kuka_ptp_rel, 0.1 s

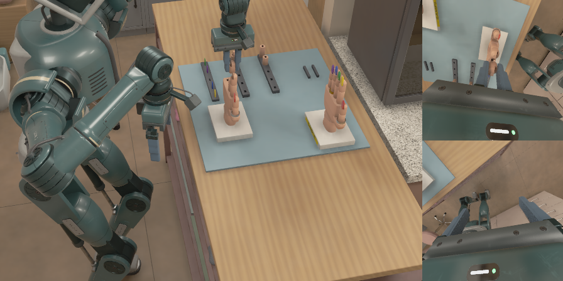R joints 129 64 -92 110 -61 114 -128, 352 -298 1219, 0 0 -100, 0 -100 0, 110. L joints 118 28 -104 92 115 -89 -10, 466 105 1123, 0 0 -100, -94 -34 0, 18. Torso joints 423. Base. Camera 619 -1283 2215, -11 70 -70, 99 15 0

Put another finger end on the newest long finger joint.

L: PTP_REL {A1 -0.54, A2 0.12, A3 -0.17, A4 0.35, A5 -0.52, A6 0.52, A7 0.16}
L: GRIP(0.0)
